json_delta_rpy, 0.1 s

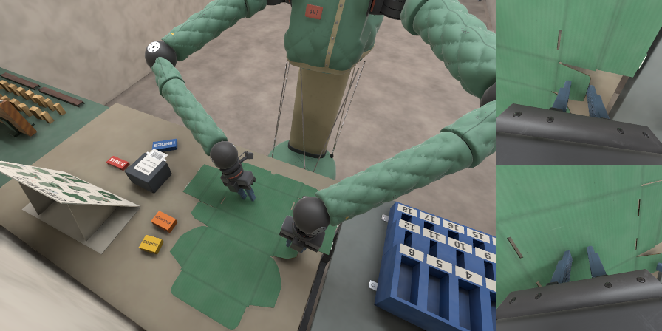R 770 -42 21, 1 37 -93, 1 93 37, 30. L 883 174 49, 0 -7 -100, 1 100 -7, 31. Base. Camera 1186 187 781, -56 -30 -77, -43 90 -3

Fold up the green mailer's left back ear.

{"right": {"position": {"x": -0.3, "y": -0.4, "z": -0.2}, "grip": 0.28}, "left": {"position": {"x": 0.3, "y": 4.8, "z": -8.1}, "rotation": {"roll": -2.1, "pitch": -0.1, "yaw": 0.0}, "grip": 0.27}}
